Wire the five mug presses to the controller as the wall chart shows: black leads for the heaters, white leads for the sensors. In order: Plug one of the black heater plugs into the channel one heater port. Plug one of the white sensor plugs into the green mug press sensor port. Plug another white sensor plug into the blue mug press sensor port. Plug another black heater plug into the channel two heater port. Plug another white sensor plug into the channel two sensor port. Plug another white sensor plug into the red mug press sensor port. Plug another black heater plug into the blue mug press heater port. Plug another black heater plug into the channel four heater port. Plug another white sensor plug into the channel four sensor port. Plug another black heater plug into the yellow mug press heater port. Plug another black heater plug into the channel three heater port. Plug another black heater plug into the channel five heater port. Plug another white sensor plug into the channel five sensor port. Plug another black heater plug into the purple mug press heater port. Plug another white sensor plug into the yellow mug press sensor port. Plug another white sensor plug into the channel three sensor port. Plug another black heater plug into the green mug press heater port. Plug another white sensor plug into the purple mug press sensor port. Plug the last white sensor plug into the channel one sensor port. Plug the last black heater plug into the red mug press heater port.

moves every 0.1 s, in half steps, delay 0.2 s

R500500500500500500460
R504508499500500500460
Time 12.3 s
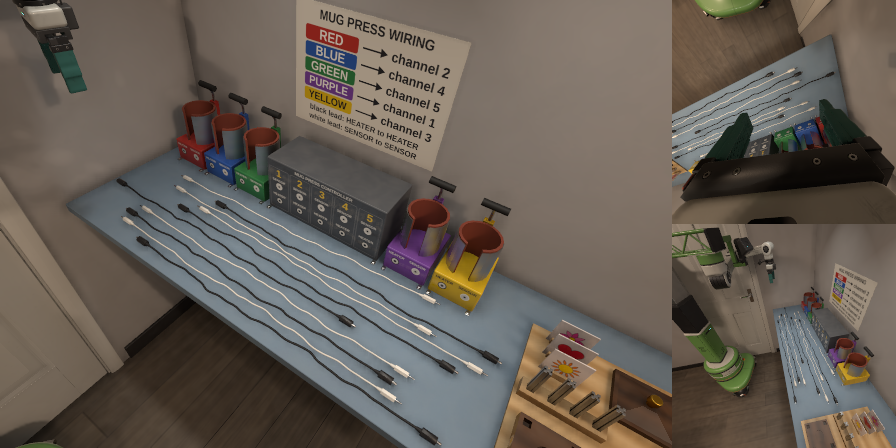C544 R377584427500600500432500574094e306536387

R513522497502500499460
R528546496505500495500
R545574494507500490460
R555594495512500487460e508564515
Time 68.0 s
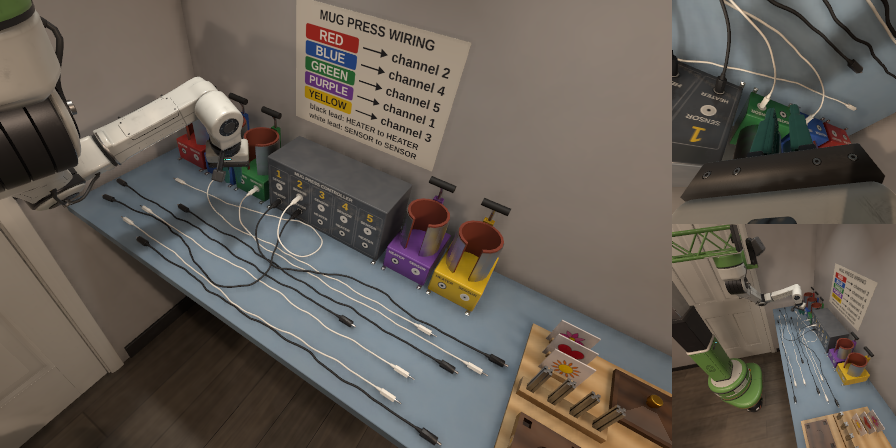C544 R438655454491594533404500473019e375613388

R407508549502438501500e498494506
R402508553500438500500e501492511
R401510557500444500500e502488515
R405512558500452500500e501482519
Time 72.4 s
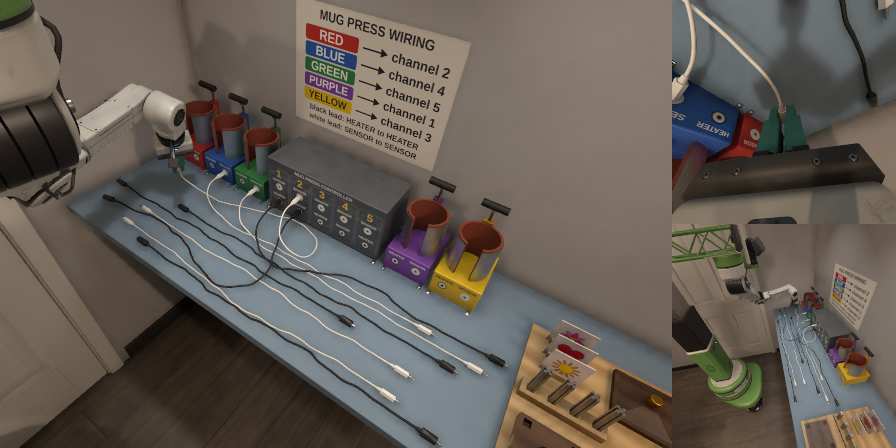C544 R394670482487594532407500464010e368609386

R497488512499560498500
R494494515500560500500e486480506
R494500515502560501500e492480512
R496508515502562501500
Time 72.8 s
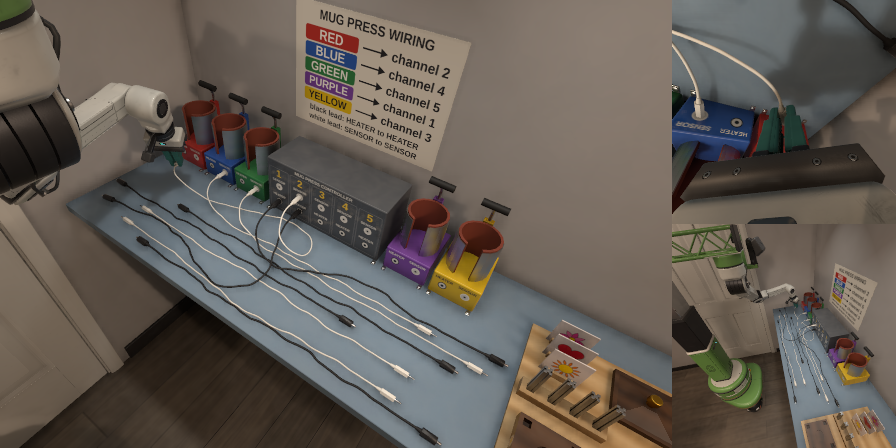C544 R394667484503594534400500508010e365605386

R501516517500558500500
R509528521500542500500
R514532523500524500500
R516524523502512501500
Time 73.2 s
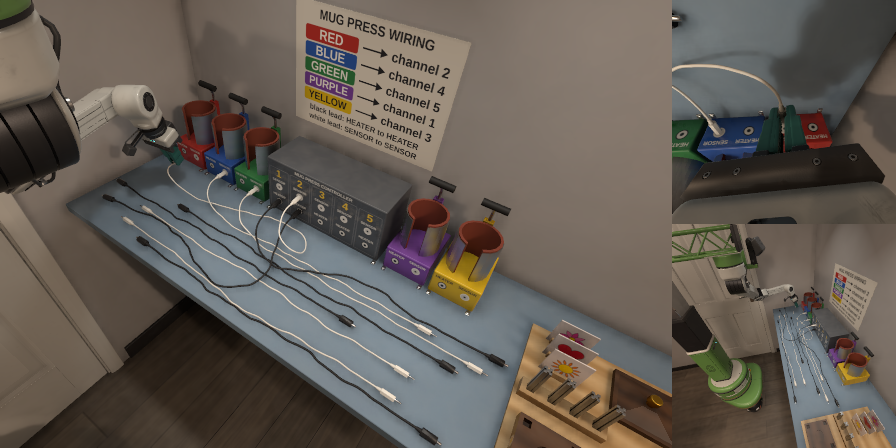C544 R393670488517594530413500549010e368603391

R514510523
R509502513
hold
hold
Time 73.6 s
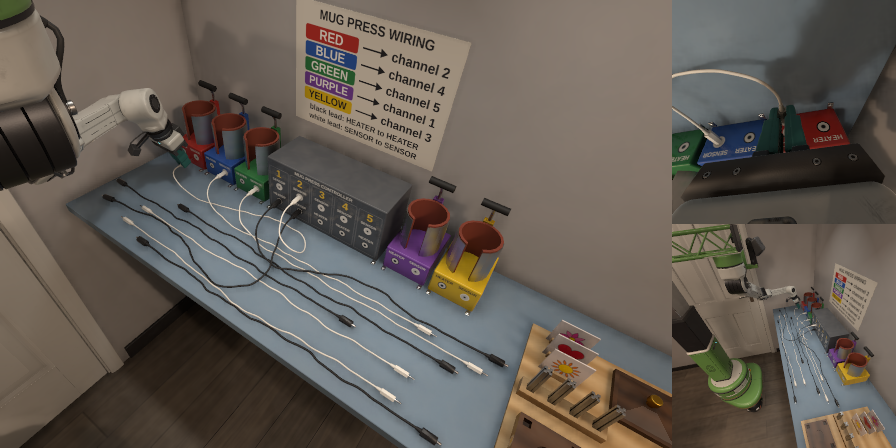C544 R396674493519594529417500556010e373602396

hold
R503500505
R506500508
R509498511
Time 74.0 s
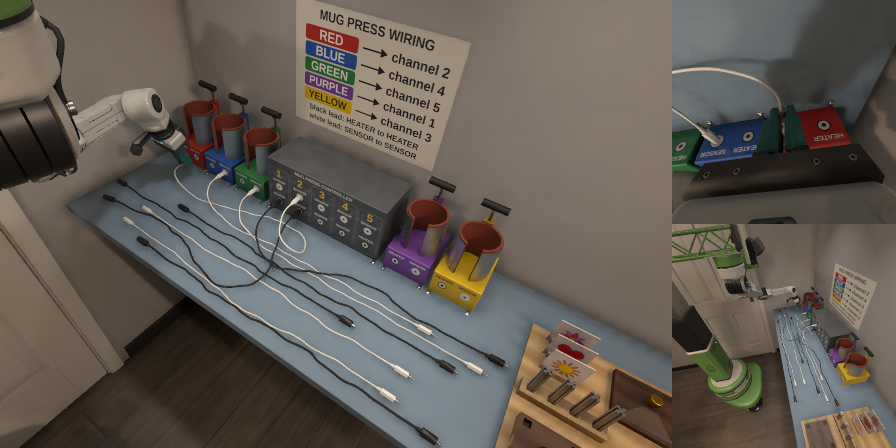C544 R397674493519594529417500555010e373602396

R509498513
R508500515
R512498516
R514498516500500500500
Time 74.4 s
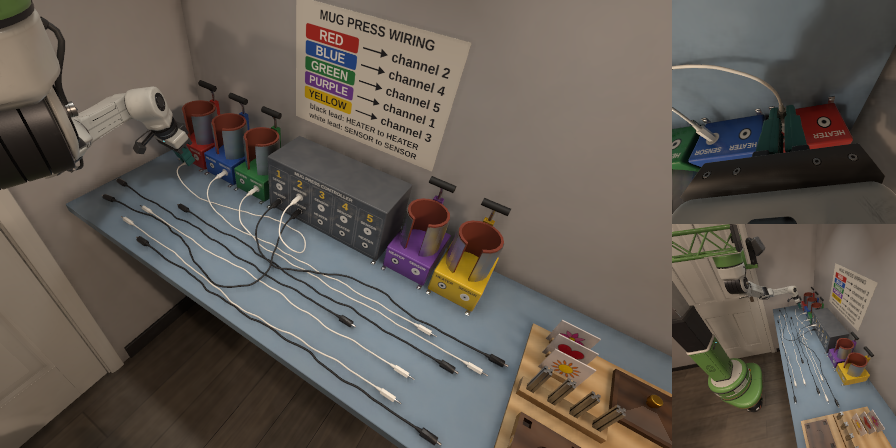C544 R398675496519594529417500555010e376601399

R514498516
hold
R509498511
hold
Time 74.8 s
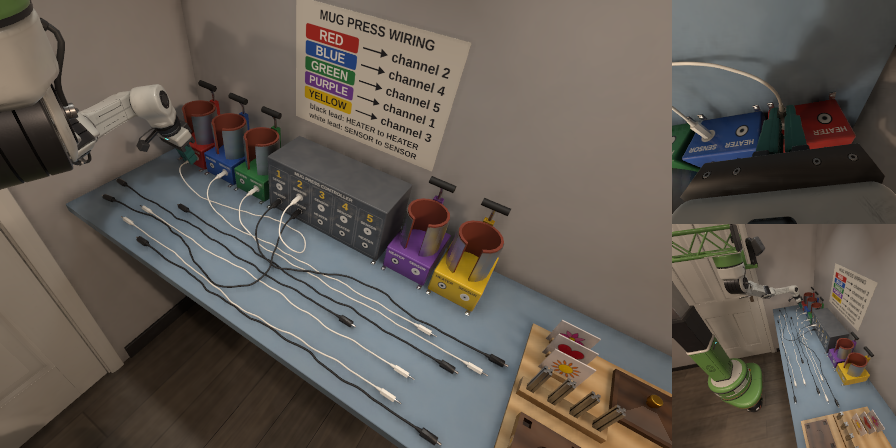C544 R399674498518594527417500555010e379599402

hold
R504498501
R501498498
R499498496
hold
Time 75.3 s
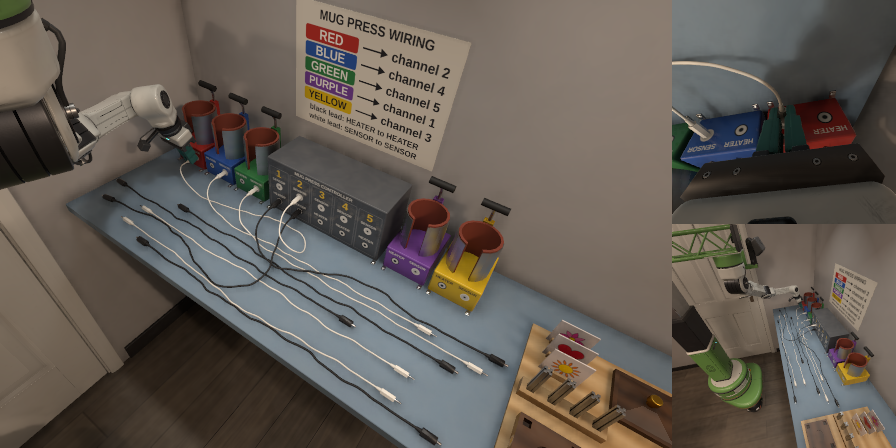C544 R399675498519594528417500555010e378600401

hold
R500498500500500500500
hold
hold
hold
R501498498500500500517
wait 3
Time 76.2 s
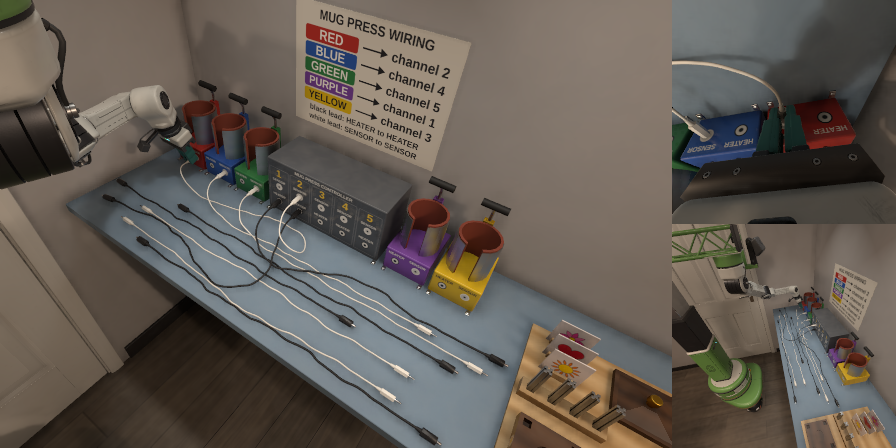C544 R399675498519594529416500555010e378600401

R498500499
hold
R500498500
R495488488
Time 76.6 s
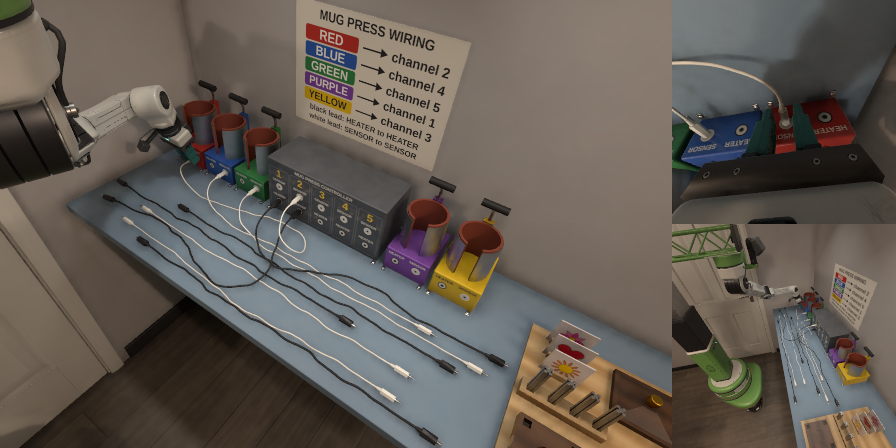C544 R399675498519594529416500555027e378600401

R486476475500500500495
R479464457500484500500e439506452
R480454438501464498500e426512431
R495460428502448499500e440522425
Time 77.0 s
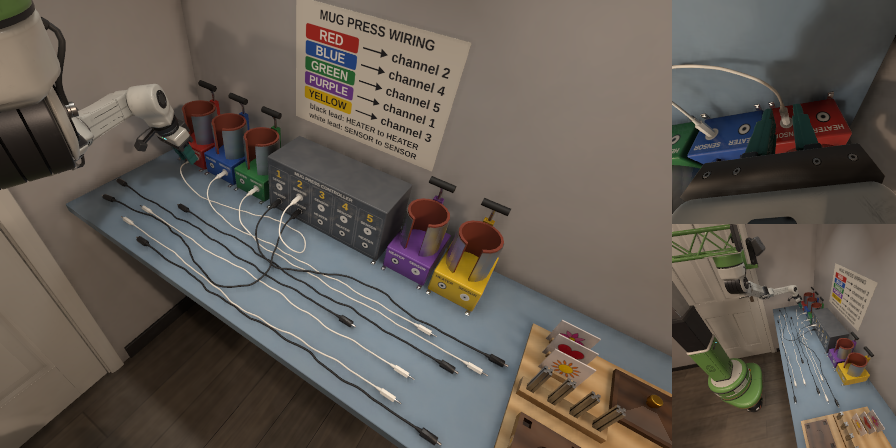C544 R397671494518594529416499554027e371601395

R513476431502440499500e466528436
R524488438502436499500
R523492442502434499500
R524492444502434499500
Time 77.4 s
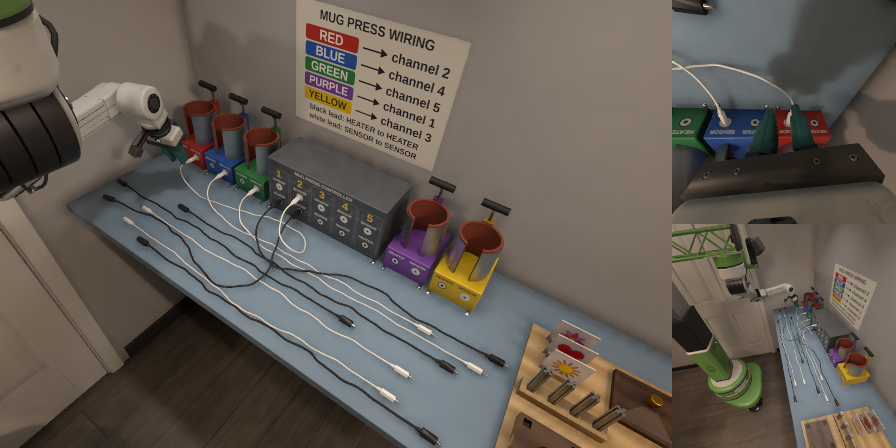C544 R397664480506593536402499518022e362607381

R524492444502434501500
R524492444502434501500e523530486
R523494442502434501500e520522495
R524494438501434502500e523522498
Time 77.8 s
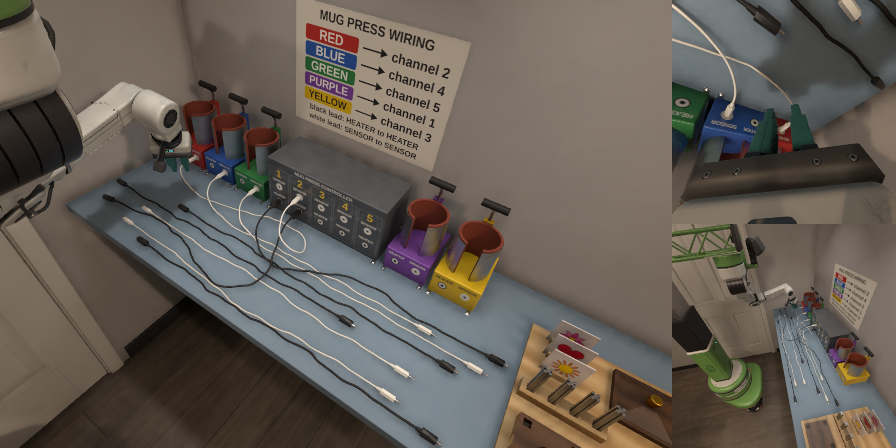C544 R403662468488592537405500470022e365614375

R527492433501436502500e534528499
R532490430501440502500e538530496
R532492430501448504500
R521502448499466502500
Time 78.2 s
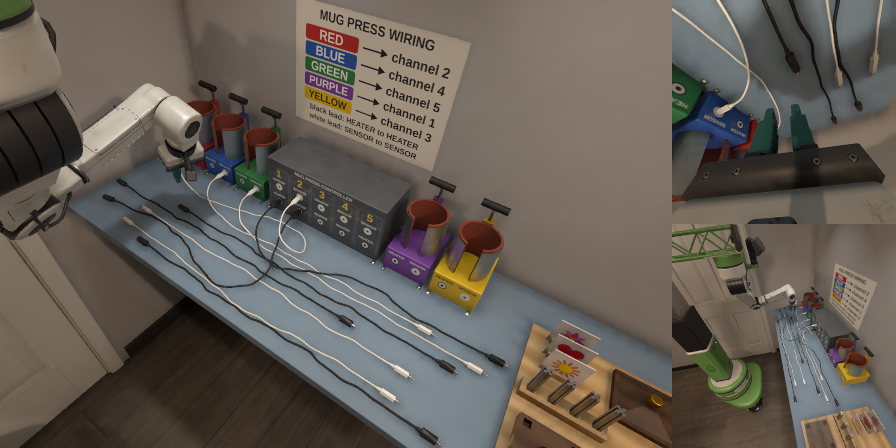C544 R408661454472591530429501430022e371620374

R506516473499482502500
R491524495
R483526508
R485518508
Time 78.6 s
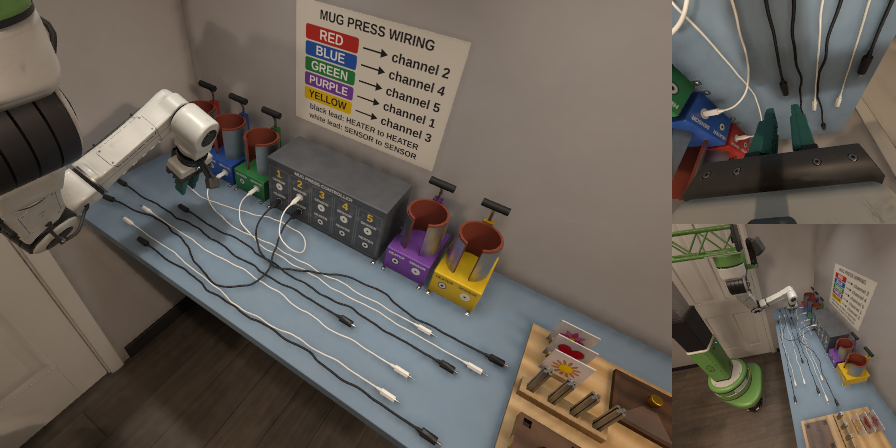C544 R411662446464591523446500416022e375624372

R495508503
hold
hold
hold
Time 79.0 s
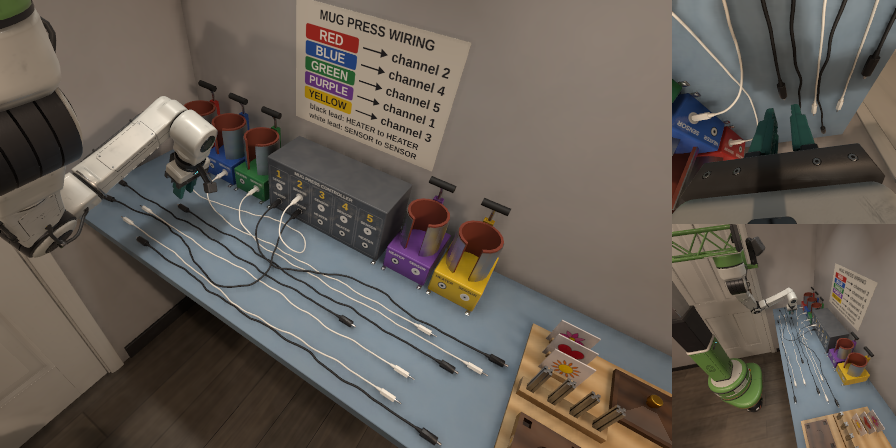C544 R409665447464591523446500416022e375624371

hold
hold
hold
R502500501
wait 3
R496510501
R493524504
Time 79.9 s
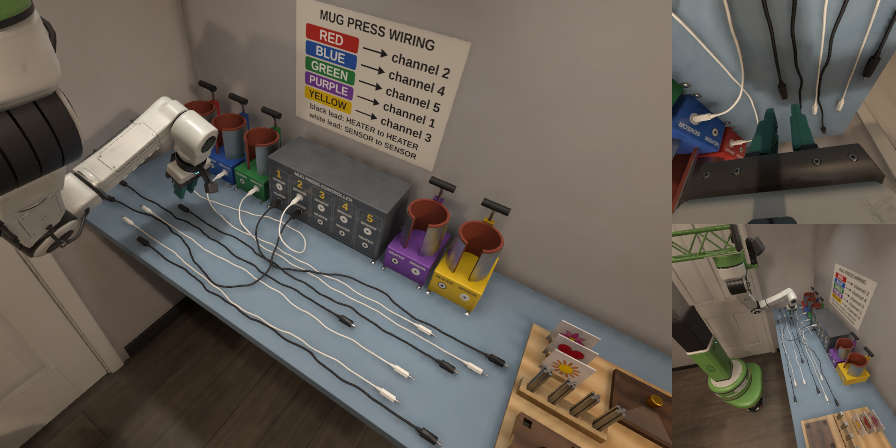C544 R409665447464591523446500416022e375624371

R487544509500502500500
R485556510e499506489
R488554507500502500500
R495546505
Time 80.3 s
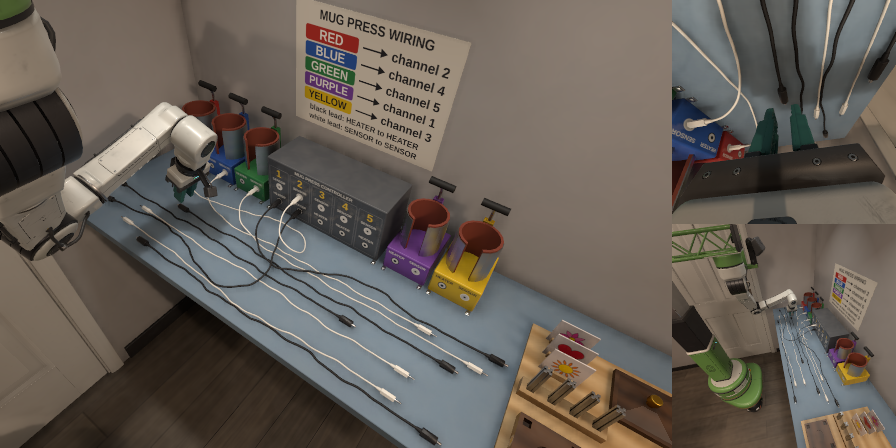C544 R407672448464591523445500416022e376625369

R499534502
R500522500
R498510499
hold
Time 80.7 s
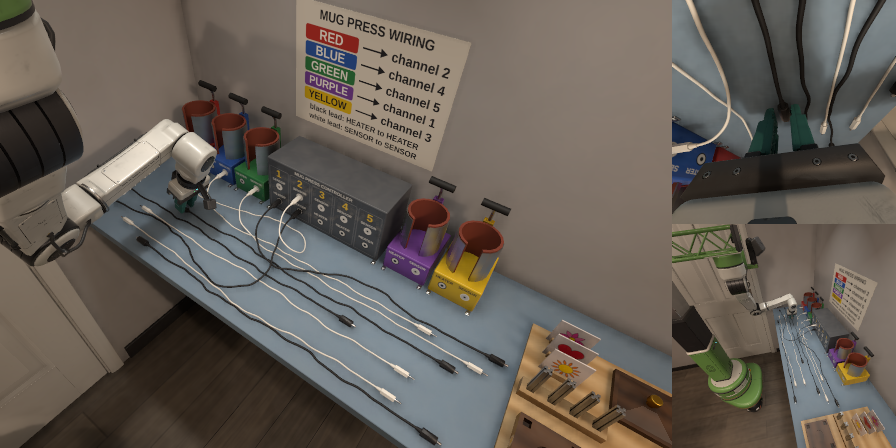C544 R406681449465591523445500417022e377627368

R501500498
R501500498500500500478
hold
hold
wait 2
